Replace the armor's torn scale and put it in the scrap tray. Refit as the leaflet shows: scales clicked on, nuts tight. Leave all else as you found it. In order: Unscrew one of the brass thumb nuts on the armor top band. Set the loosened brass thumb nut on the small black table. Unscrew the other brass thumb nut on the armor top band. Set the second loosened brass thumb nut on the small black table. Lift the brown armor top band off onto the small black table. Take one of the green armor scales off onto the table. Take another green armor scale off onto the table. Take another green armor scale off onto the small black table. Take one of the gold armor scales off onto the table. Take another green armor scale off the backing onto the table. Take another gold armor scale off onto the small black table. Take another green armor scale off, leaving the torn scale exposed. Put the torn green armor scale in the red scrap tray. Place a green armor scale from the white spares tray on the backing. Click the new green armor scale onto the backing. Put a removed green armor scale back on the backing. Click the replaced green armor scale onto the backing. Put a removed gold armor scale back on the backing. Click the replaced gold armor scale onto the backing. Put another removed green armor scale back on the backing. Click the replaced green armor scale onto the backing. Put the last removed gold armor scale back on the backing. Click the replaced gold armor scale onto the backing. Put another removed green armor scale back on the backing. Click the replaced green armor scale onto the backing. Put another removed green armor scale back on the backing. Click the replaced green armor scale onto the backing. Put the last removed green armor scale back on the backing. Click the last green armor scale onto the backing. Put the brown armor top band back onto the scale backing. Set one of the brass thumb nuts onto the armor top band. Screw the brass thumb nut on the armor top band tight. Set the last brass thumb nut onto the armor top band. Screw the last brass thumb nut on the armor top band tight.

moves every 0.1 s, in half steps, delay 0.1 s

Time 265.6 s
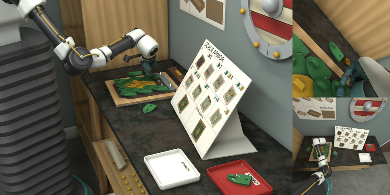C526 R492679674521597513470493595000t518536606i519555608m506544567r490542560l479541554e425630603

hold
R498500500
hold
hold
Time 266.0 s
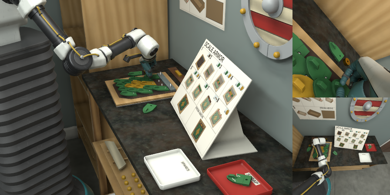C526 R493679674521597513470493595000t518536606i519555608m506544567r490542560l479541554e425630604

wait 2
Rt500503499i501498499
Rt500501500i500499500
Rt500499500i500501500
Rt500497500i499503500
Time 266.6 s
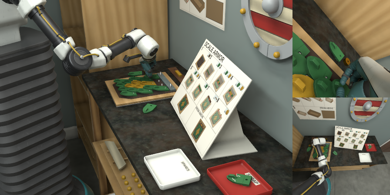C526 R493679674521597513470493595000t518536606i519556608m506544567r490542560l479541554e425630604

Rt500497500
hold
R498496502
R498488502
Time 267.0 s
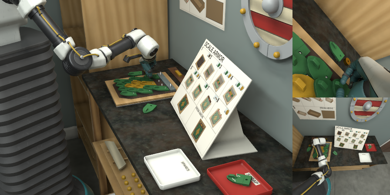C526 R493679674521597513470493595002t518534606i518558608m506544567r490542560l479541554e425630604

R498482502498500498500t500499500
R504480500488504496500t500501500i500502500m500500502r500500502l500500502
R512482498478506492500r500498503l500498503
R526486496472508490500i500501500m500501503r500499504
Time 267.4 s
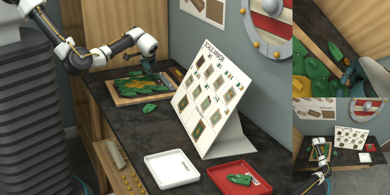C526 R493677674522597510471497596003t518533606i518559608m506544567r490542560l479541554e425630604

R536494494472508490500m500500502r500498503l500499503
R536504492472508490500m500500502r500500502l500500503
R532512492472506490500m500500502r500500502
R518516494482504492500m500500502
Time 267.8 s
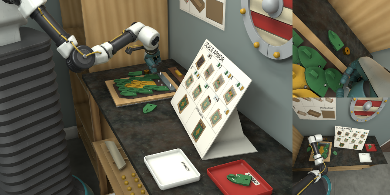C526 R500676672529595490477517596003t518534606i518560608m506544570r490540564l478539558e427631614

R504516498492502496500m500500502
R498516500m500500502r500500501
R496512500
R496514498
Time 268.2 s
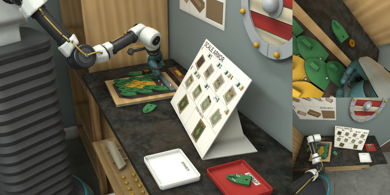C526 R503679671531593482479525595002t518534606i518559607m506544572r490540565l478539559e426632620

R496518498m500499501
R498520496
R498520496i499503503
Ri499504503m500500501
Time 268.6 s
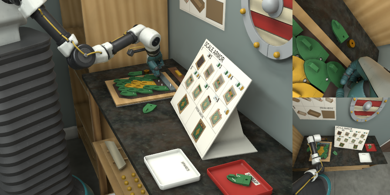C526 R503680671532593483479524595001t518534606i519557606m506543574r490540566l478539559e426632620

Ri499505504
R496506494
R496494494i499506505
R498476496i499505504
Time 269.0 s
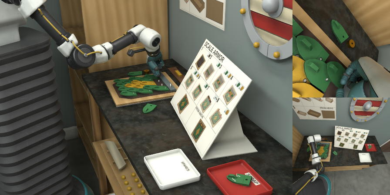C526 R503680671532593483479524595002t518534606i518559607m506543574r490540566l478539559e426632620

R498462500i499504503
R496466502i500500499
Ri501498498
Ri501497497
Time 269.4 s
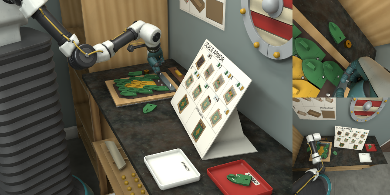C526 R503675671531593482479525595004t518534606i518563610m506543574r490540566l478539559e427632619

hold
Ri500499499
R492492506502500500500
R480482514506502498500
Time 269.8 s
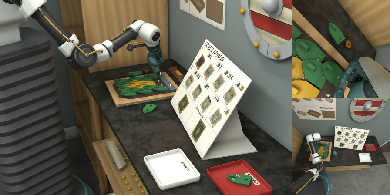C526 R503675671531593482479525594002t518534606i519560608m506543574r490540566l478539559e427632619

R460482532512504494500
R438494550520506488500
R422508564524508486500
R416514570528508484500
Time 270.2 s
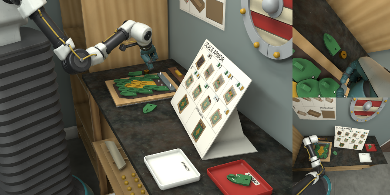C526 R494673679536593490483516597002t518534606i518560608m506543574r490540566l478539559e421635617

R418516570526508484500
R420520566526508484500
R430522558522508486500
R446524544516506490500
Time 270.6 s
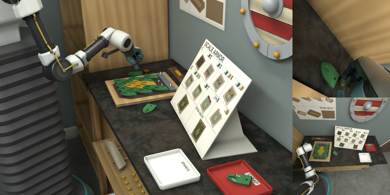C526 R478677693546589505490500600002t518534606i518560608m506543574r490540566l478539559e401645620

R466518528510502494500
R486508512
R496500504502500498500
hold
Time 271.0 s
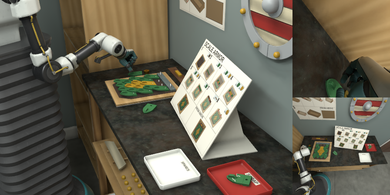C526 R472680698549587509492494599002t518534606i518560608m506543574r490540566l478539559e389647624

hold
R500506504
R500516504
R500520504
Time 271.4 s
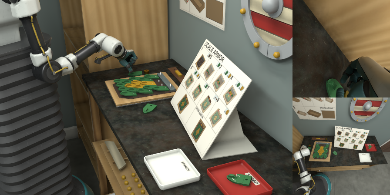C526 R473682698550586509492494599002t518534606i518560608m506543574r490540566l478539559e389647625

R500518502
R500512502
R500506500
R498502500
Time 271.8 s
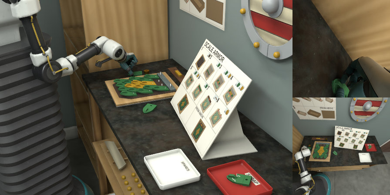C526 R473685698550586510492494599002t518535606i518560608m506543574r490540566l478539559e389647625

Rt500503500i500495500
Rt500503501
hold
Rt500498500i500499500
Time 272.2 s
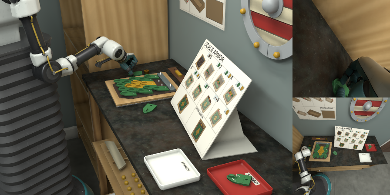C526 R473685698550586510492494599000t517537606i518557608m506543574r490540566l478539559e389647625

Rt500500499i500498499m500500499r500500499
Rt501502498i501496498m500500497r500500497l501501498
Rt501505497i501495497
Rt501504498m500500497r500500497l501501497
R498498500t501505498i501495498m500500497r500500497
Rm500500497l500500498
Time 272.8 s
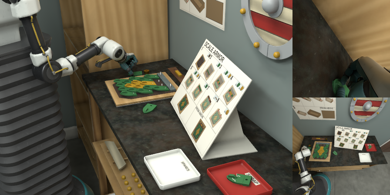C526 R473685698550586510492494599000t517537605i519556607m506543571r491540563l479540557e389647625

R498496502m500500497r499500497l500500498
R498494502m500500497l500500498
R498490502t500504499i500496499m500500497r500500497l500501498
R500482500t500502499i500498499m500500497r500501498l500501498
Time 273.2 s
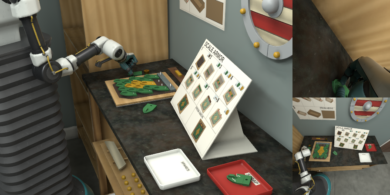C526 R473685698549586509492494599000t518537605i519555607m506544568r490540560l479540554e389647625

R500476500t500501499i500499499m500501498
R500468502m500501500r500502500
R498464502t500502499i500498499r500501501l500500501
R498464502
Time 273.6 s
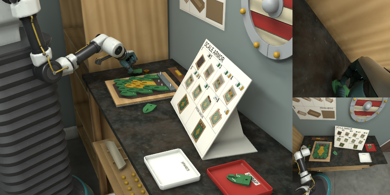C526 R473681698550586509492494599000t517536605i519555607m506544565r490541558l478541553e389647625

R498470502
R500480502
Rm500500501
R498498500
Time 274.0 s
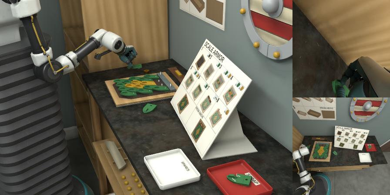C526 R473676699550586509492494599000t517537605i519555607m506545565r490542559l478541554e390647625

hold
hold
hold
R512486480498496504500
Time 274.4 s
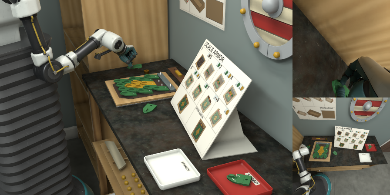C526 R473676698550586509492494599000t517537605i519555607m507544566r490542559l478541554e390647625

R530476458498492510500
R550472432500488514500
R558478418500486518500
R562484408498484518500
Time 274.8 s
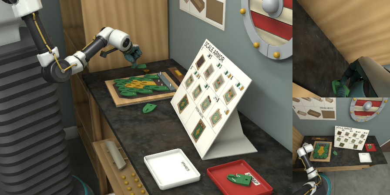C526 R480672689543590512486494599000t517537605i519555607m507544566r490542559l478541554e401644614

R562488406498484520500
R560494410498484520500
R558498416496486518500
R540514442498490512500
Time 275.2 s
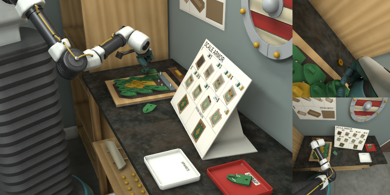C526 R492671670529595514476493597000t517537605i519555607m507544566r490542559l478541554e422628593

R520526470500494508500
R504526490t501502500
R500512498
hold
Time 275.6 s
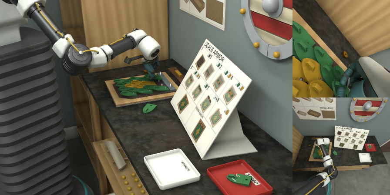C526 R496676664524596515473492596000t517536606i519555607m507544566r490542559l478541554e427624591

hold
hold
R498500500
R498504498
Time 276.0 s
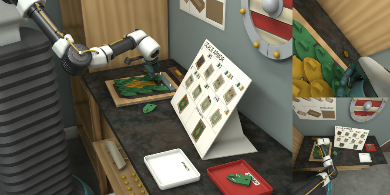C526 R496676663524596515473492596000t518536606i519555607m507544566r490542559l478541554e427624592

R496504498
R496502500
R498500502
R498500502
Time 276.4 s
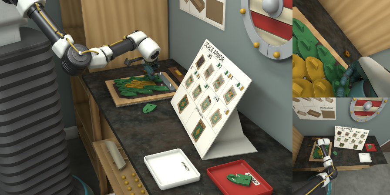C526 R496677663524596515473492596000t518536606i519555608m507544566r490542559l478541554e427624592

R498500502
R498502502
R500500500
R500500500
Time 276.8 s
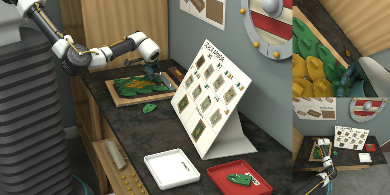C526 R496678663524596515473492596000t518536606i519556608m507544566r490542559l478541554e427625592

R498498500
R496500502
hold
hold
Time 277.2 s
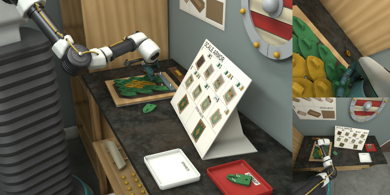C526 R496679663524596515473492596000t518536606i519556608m507544566r490542559l478541554e427625592

R500498500
R500500500
hold
hold
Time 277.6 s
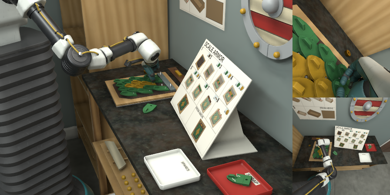C526 R496679663524596515473492596000t518536606i519556608m507544566r490542559l478541554e426625593

hold
Rt500501500i500499500
Rt500499500i500501500
Rt500497500i500503500
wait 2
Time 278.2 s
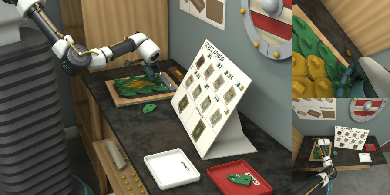C526 R496679663524596515473492596001t518535606i519557608m507545566r490542559l478541554e426625593

R498496502
R496488502
R498482502496500498500
R504480500486502496500t500501500i500501500m500499503r500500502l500499502
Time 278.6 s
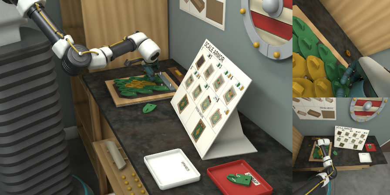C526 R496678663524596514473493596003t518533606i519559608m507545566r490542559l478541554e427624592

R514482500478504494500m500499505r500500503l501498503
R526488496472506492500m500500506r500501504l500499502
R534494492468506492500m500500505r500500502l500500502
R536504492468506492500r500500502l500500502
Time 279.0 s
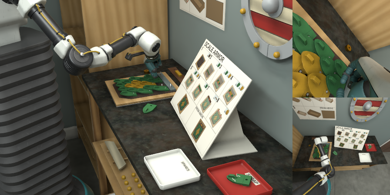C526 R500676661528596498476509597002t518534606i519560608m507544572r490542562l478540556e427626597

R532510494472504492500
R518516496480502496500r500500502l500500502
R504516498r500499501
R498514498l501500501
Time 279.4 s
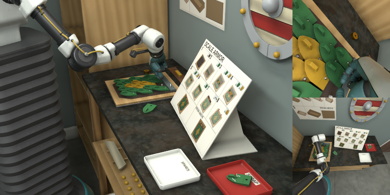C526 R506679660531593482479526594002t518534606i519560608m507543574r490542565l478540559e429629610

R498512500r500499501
R496514498i499501501
R496518498
R498520496
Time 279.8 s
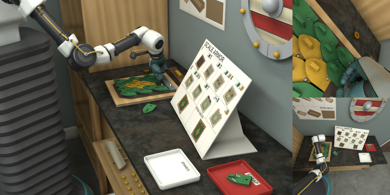C526 R506680660532593483479525594001t518534606i519558606m507543574r490541565l479540559e429629611

R498520496i499503503
Ri499504503
Ri499505504
R498508496
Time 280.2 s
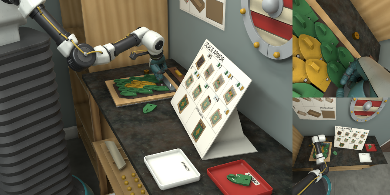C526 R506680660532593483478524595001t518535606i519557606m507543574r490541565l479540559e429629611

R498494496496502500500
R498476498i499505504
R498462500i499504503
R496466502i500500499
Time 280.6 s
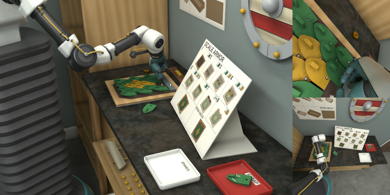C526 R506678659531593482479525594003t518535606i518562610m507544574r490541565l479540559e429629610

Ri501498498
Ri501497498
Ri500498499
hold
R498492492502496500500
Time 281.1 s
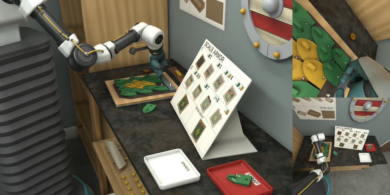C526 R506675660531593481479526594002t518534606i518560608m507544574r490541565l479540559e429628609

R494482480504490498500
R486480456508480496500
R478486428514468494500
R472494406518458496500
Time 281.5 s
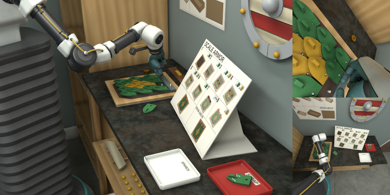C526 R505673656534593486473524593002t518534606i518560608m507544574r490541565l479540559e430626601

R470498394520452496500
R472500394520452498500
R474502394522454500500
R476506396522454502500
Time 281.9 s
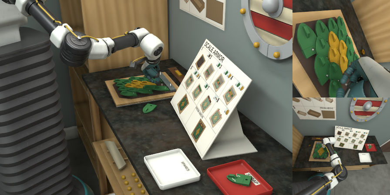C526 R499673636537592509446514583002t518534606i518560608m507544574r490541565l479540559e431605574

R476510396522452502500
R478516400520454504500
R478520402520456504500
R478524418516460506500
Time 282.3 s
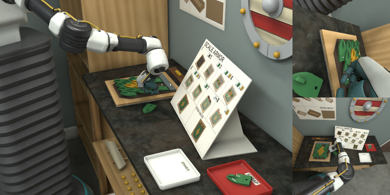C526 R494676614528589536420501559002t518534606i518560608m507544574r490541565l479540559e434597570

R480524438512470506500
R484518466506482504500
R490508488502490502500
R494500500500496502500
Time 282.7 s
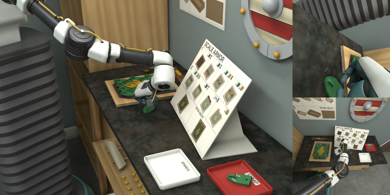C526 R491680603518586547410495544002t518534606i518560608m507544574r490541565l479540559e435603577

hold
hold
hold
hold
R494496502
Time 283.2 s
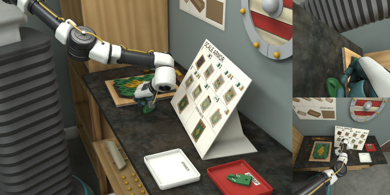C526 R491681602516586548410494543002t518534606i518560608m507544574r490541565l479540559e436604579

hold
hold
hold
R494502504
R492510506500502498500
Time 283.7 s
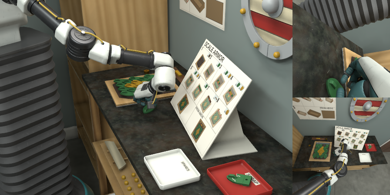C526 R491681602517586548410494543002t518534606i518560608m507544574r490541565l479540559e436604578

R492516504
R494514502
R496510502
R496504504
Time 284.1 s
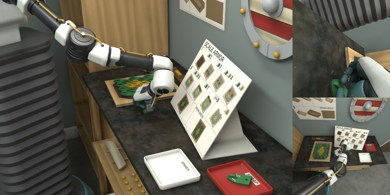C526 R490684603518586548410494543002t518534606i518560608m507544574r490541565l479540559e435606579

R496500504
hold
Rt500499501
Rt500503501i501495500
hold
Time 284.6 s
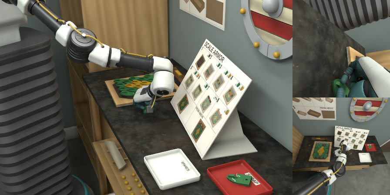C526 R490685603518586548410494543002t518535606i518560608m507544574r490541565l479540559e436607581

Ri501495500
Rt500498500i500499500
R496498502t500500499i500498499
Rt501503497i501496497m500500497r500500498l500500498
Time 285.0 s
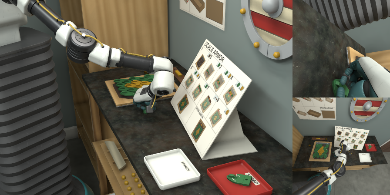C526 R490685603518586548410494543000t517536606i519556608m507544574r490541565l479540559e436607581

Rt501505497i501495497r500500497
Rm500500497l500500497
Rt501505498m500500497r500500497
R496494502m500500497r500500497l501501498
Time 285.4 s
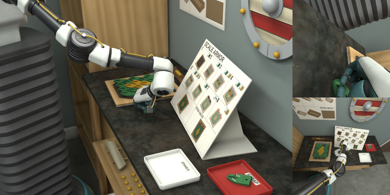C526 R490685603518586548410494543000t518536605i519555607m507544571r490541563l479540557e436607581

R496492502m500500497l501501498
R496490502t500504499i500496499m500500497r499500497l500501498
R496488502t500502499i500498499m500500497l500500498
R496482502t500501500i500498500r500501498l500500498
